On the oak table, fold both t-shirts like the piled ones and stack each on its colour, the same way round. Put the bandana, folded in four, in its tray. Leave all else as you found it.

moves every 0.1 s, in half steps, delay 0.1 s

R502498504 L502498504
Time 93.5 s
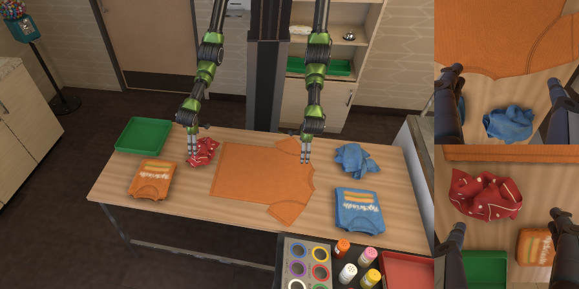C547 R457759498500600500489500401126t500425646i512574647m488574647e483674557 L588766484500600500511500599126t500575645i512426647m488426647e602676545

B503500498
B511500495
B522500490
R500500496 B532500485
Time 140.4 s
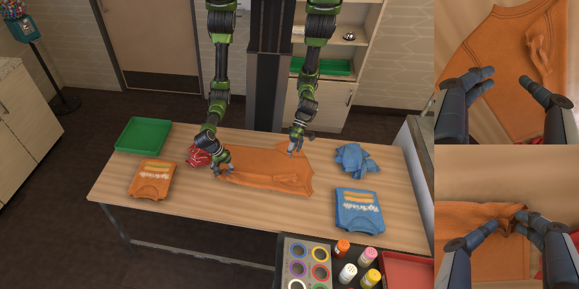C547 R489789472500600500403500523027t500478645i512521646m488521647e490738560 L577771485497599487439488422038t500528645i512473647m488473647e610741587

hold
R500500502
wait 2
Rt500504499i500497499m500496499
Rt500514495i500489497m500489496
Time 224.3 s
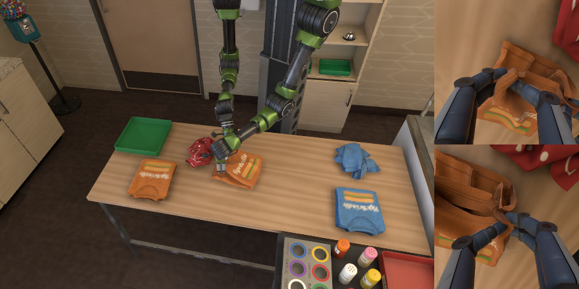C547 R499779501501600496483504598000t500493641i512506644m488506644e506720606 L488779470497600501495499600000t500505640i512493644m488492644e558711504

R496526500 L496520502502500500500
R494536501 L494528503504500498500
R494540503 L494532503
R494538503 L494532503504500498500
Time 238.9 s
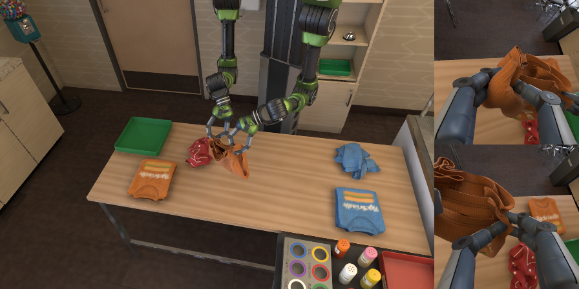C547 R482722468460572443408473530000t500493641i512505644m488505644e502718580 L504722448450572451415473546000t500506640i512490645m488491644e593720533

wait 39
B500498501
B502493504
B504485509
B506476515
B508468520
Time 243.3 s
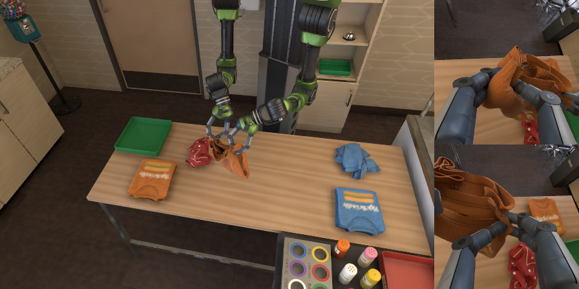C547 R482722468461572442408473529000t500493641i512505644m488505644e499718581 L504722449451572451415472545000t500506640i512490645m488491644e590720535

B510460525
B512453529
B514447533
B516443536
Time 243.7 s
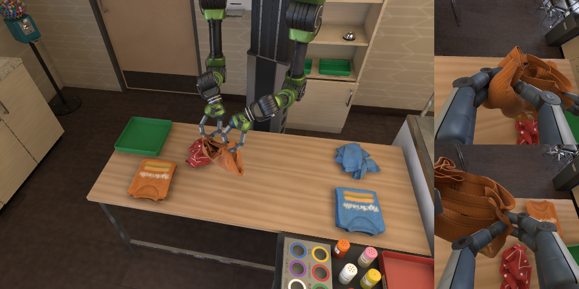C547 R474722470465572440406473522000t500493641i512505644m488505644e484718584 L497722453455572447412473539000t500506640i512490645m488491644e578720544

B517439538
B518435540
B518432542
B519432543
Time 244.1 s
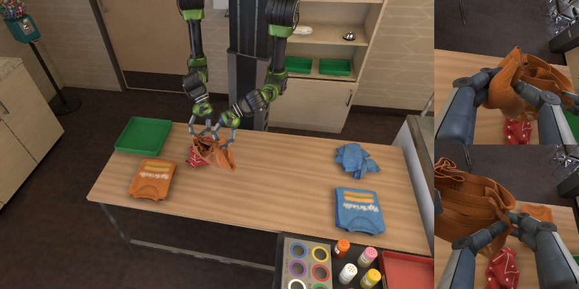C547 R462722472472572436404473511000t500493641i512505644m488505644e459718586 L487722457461572442408473528000t500505640i512489645m488491644e557720557

B519432543
B518433542
Lt500481489 B517435541
B517438539
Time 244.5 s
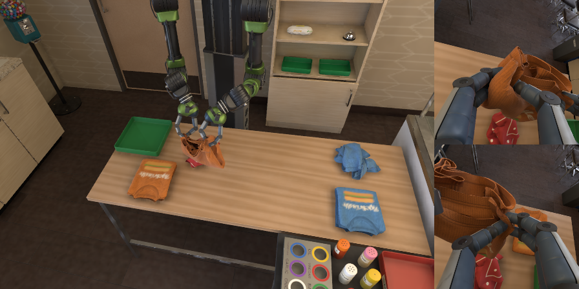C547 R449722473481572433404473499000t500493641i512505644m488505644e431718585 L475722461469572438405473516000t500505640i512489645m488491644e532720569

B516442536
B514447533
B512453529
Lm500519490 B510460525
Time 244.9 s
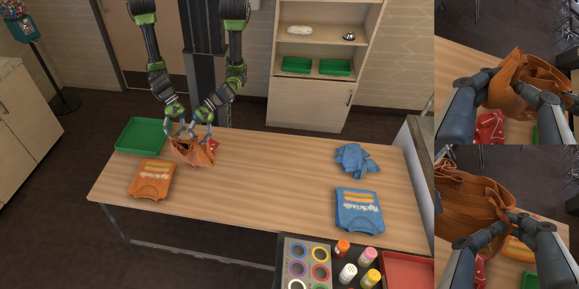C547 R437722472488572431404473489000t500493641i512505644m488505644e408718582 L465722463476572435404473506000t500505640i512489646m488491644e510720577

B508468520
B506476515
B504484510
hold
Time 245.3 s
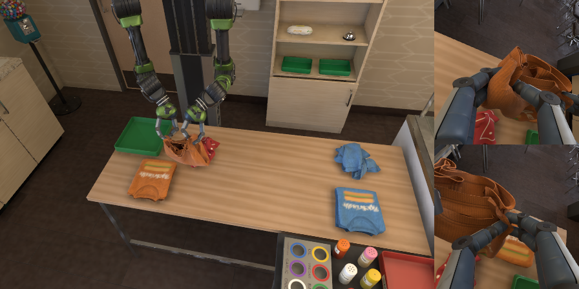C547 R430722471493572431405473483000t500493641i512505644m488505644e394718579 L458722464480572433404473500000t500505640i512489646m488491644e497720581

hold
hold
hold
hold
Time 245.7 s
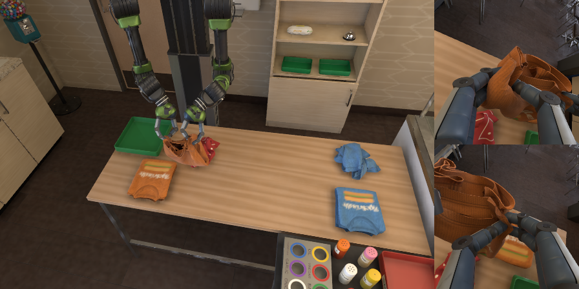C547 R431722470493572431405473482000t500493641i512505644m488505644e393718578 L459722464480572433404473499000t500505640i512489646m488491644e495720581

hold
hold
hold
hold
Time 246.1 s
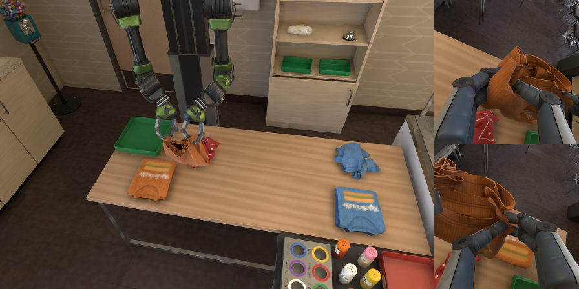C547 R430722470493572431405473482000t500493641i512505644m488505644e393718578 L458722464480572433404473499000t500505640i512489646m488491644e495720581

hold
R487502511 L487502511
R474504518502500500500 L474504518502500500500
R462508525 L462506525
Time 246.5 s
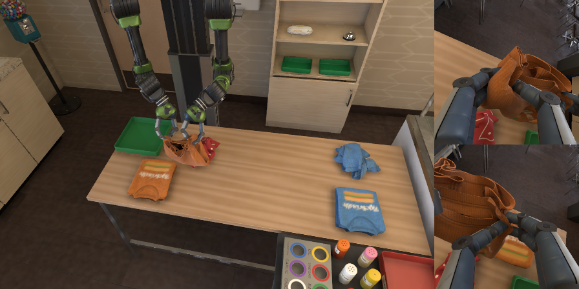C547 R430722470493572431405473482000t500493641i512505644m488505644e393718578 L458722464480572433404473499000t500505640i512489646m488491644e495720581

R458508528504500500500 L458506528504500500500
R456508528 L458508528
R458508526504500502500 L458510528504500500500
R458508526 L458510528
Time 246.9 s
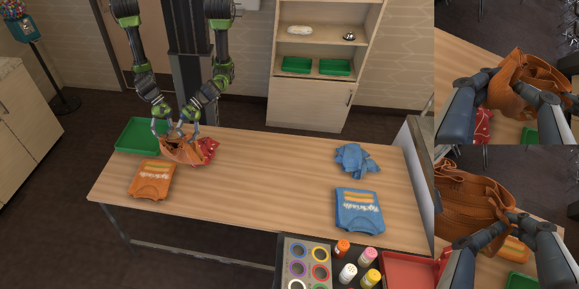C547 R423724475493573432405474481000t500493641i512505644m488505644e390719584 L451724468480573435404473499000t500505640i512489646m488491644e497720584

R458508526 L458508526504500500500
R456510528504502502500 L458508526
R458510530 L458508528
R458508528 L458508528502500500500
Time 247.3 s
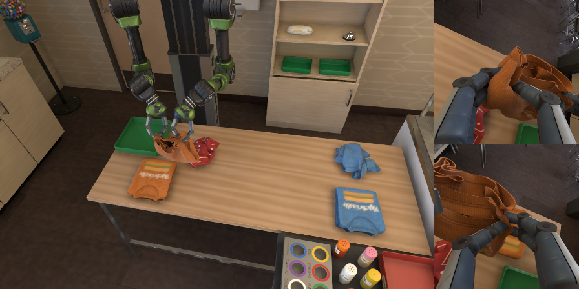C547 R417726479492574433406473481000t500493641i512505644m488505644e388720588 L445726472481574436404473498000t500505640i512489646m488491644e498719585

R458508528504500500500 L458508528504500500500
R458508526 L458508528
R458510528504500502500 L458510528504500500500
R458508528 L458510528
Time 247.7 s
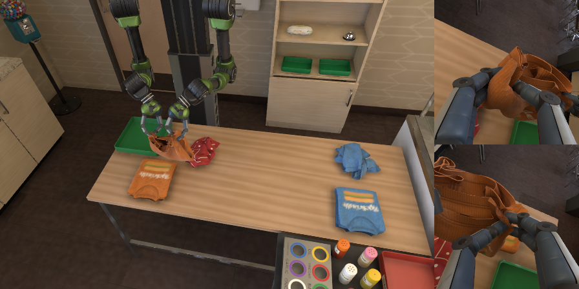C547 R410727483493575435405474481000t500493641i512505644m488505644e387720593 L438727476481575437404474498000t500505640i512489646m488491644e499719586

R458508528502500502500 L458508528502500500500
R458508528504500502500 L460508528504500500500
R458508528 L460508528
R458508526504502500500 L458508528
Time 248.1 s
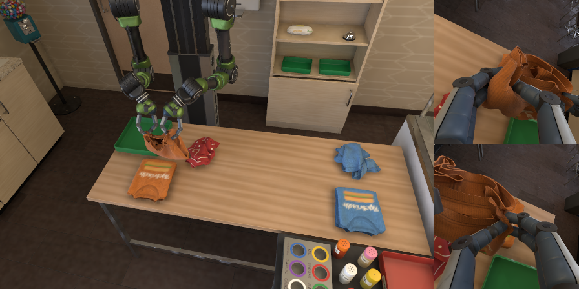C547 R404729486492576436406473480000t500493641i512505644m488505644e386720596 L432729480481576438403474497000t500505640i512489646m488491644e500719585

R458510528 L458508528504500500500
R458508526504502500500 L458508528
R458508528 L458508528
R458508528504500502500 L458508528504500500500
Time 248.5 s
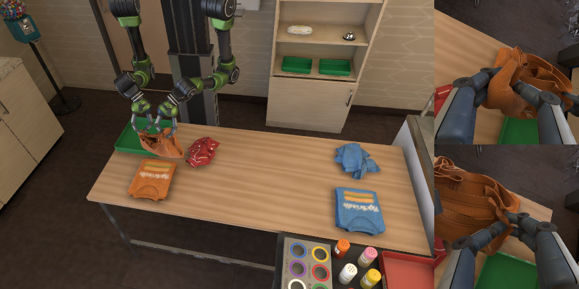C547 R398730490492577437405474480000t500493641i512505644m488505644e386720600 L426730484482578440403475497000t500505640i512489646m488491644e501719584

R460508526 L462508525
R472506519 L474506518
L485502511
hold
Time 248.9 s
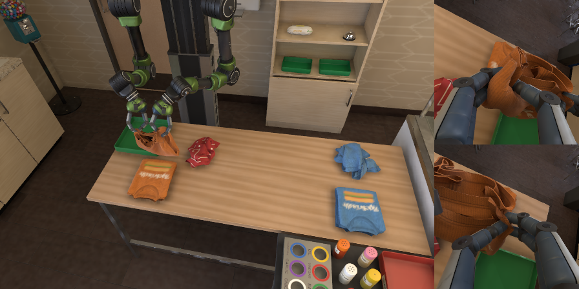C547 R391732494492578439406474480000t500493641i512505644m488505644e387720603 L420732488482579441403475496000t500505640i512489646m488491644e501719583

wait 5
L502498502
hold
hold
hold
